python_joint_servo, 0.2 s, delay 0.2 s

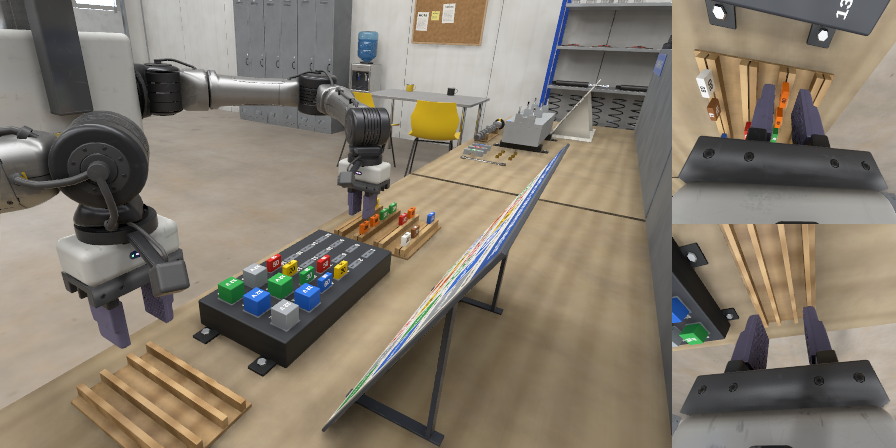R joints 85 38 -80 93 87 -97 55, 564 -197 134, 0 0 -100, 0 -100 0, 40. L joints 88 55 -92 97 88 -86 -47, 541 326 84, 0 0 -100, -100 -1 0, 22. Torso joints 282. Base. Camera 928 -386 409, -49 77 -41, 84 55 3
right.servo_j([1.489, 0.672, -1.403, 1.632, 1.518, -1.690, 0.952])
right.gripper.move(0.040)
left.servo_j([1.532, 0.957, -1.608, 1.700, 1.538, -1.503, -0.820])
left.gripper.move(0.022)
torso.move(0.282)
base.move(0.000, 0.000, 0.000)

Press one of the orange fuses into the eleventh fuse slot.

left.servo_j([1.505, 1.003, -1.611, 1.691, 1.521, -1.481, -0.873])
